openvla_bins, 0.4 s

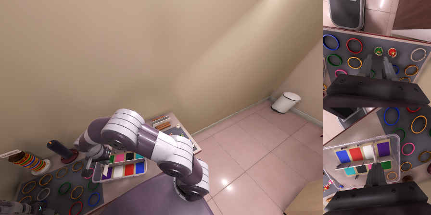R -306 300 594, 0 71 70, -99 11 -11, 2. L -520 490 482, 1 72 69, -91 30 -30, 31. Base. Camera 1615, 0 -72 -70

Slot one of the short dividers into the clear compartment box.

127 136 136 128 128 128 0 128 128 128 128 128 128 83 128 128 128
